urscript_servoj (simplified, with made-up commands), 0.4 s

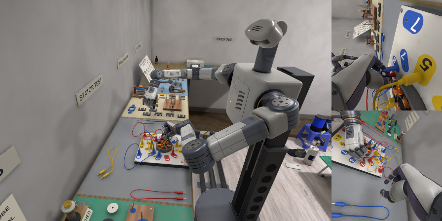R joints 47 65 -46 97 99 -68 -44, 520 -314 158, 0 0 -100, 43 90 0, 8, tips 15 30 125, 15 63 125, 6 43 74, -10 40 66, -21 39 59. L joints 67 12 -107 103 5 -42 14, 463 -155 47, 72 -12 -68, 17 99 0, 0, tips 13 -38 123, 16 -58 125, 6 -44 68, -9 -40 61, -21 -39 54. Torso joints 719. Base. Camera 550 777 744, -9 -87 -48, -100 9 3
right: servoj([0.8231, 1.1403, -0.7976, 1.6916, 1.7318, -1.1943, -0.7714])
right: rq_move(233)
right: set_thumb([0.015, 0.030, 0.125])
right: set_index([0.015, 0.063, 0.125])
right: set_middle([0.006, 0.043, 0.074])
right: set_ring([-0.010, 0.040, 0.066])
right: set_little([-0.021, 0.039, 0.059])
left: servoj([1.1630, 0.2093, -1.8667, 1.7917, 0.0943, -0.7400, 0.2417])
left: rq_move(255)
left: set_thumb([0.013, -0.038, 0.123])
left: set_index([0.016, -0.058, 0.125])
left: set_middle([0.006, -0.044, 0.068])
left: set_ring([-0.009, -0.040, 0.061])
left: set_little([-0.021, -0.039, 0.054])
set_torso([0.719])
set_base([0.000, 0.000, 0.0000])

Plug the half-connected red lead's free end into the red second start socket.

right: servoj([0.8263, 1.1373, -0.7981, 1.6888, 1.7307, -1.1978, -0.7702])
right: set_thumb([0.015, 0.030, 0.124])
right: set_index([0.016, 0.064, 0.125])
left: servoj([1.1636, 0.2106, -1.8672, 1.7925, 0.0946, -0.7419, 0.2366])
left: set_thumb([0.021, -0.074, 0.104])
left: set_index([0.024, -0.020, 0.102])
left: set_middle([0.006, -0.044, 0.065])
left: set_ring([-0.009, -0.040, 0.058])
left: set_little([-0.021, -0.040, 0.052])
set_torso([0.718])
